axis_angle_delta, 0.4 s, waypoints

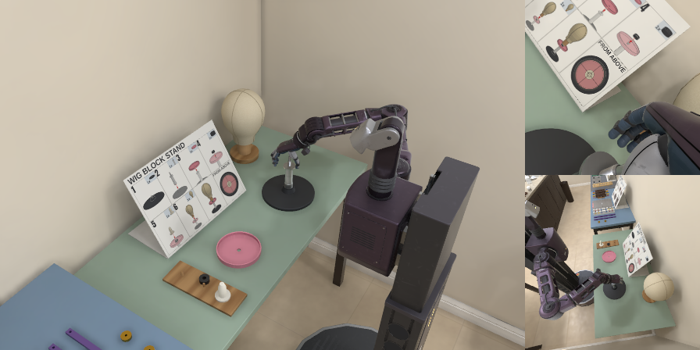R 492 -273 130, 0 0 -100, 97 23 0, 67, tips 5 -4 102, 18 76 105, 3 75 105, -10 76 102, -23 77 91. Base. Camera -241 983 1288, 42 -64 -64, -83 -55 0

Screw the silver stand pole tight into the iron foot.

position: -0.4 -0.1 0.1; rotation: 0.07 0.02 1.00 2.3; gripper: 6.1; thumb: 0.8 0.7 0.2; index: 0.0 0.1 0.0; middle: 0.0 0.0 0.0; ring: 0.0 0.0 0.0; little: 0.0 0.0 0.0
base: 0.0 0.0 0.0
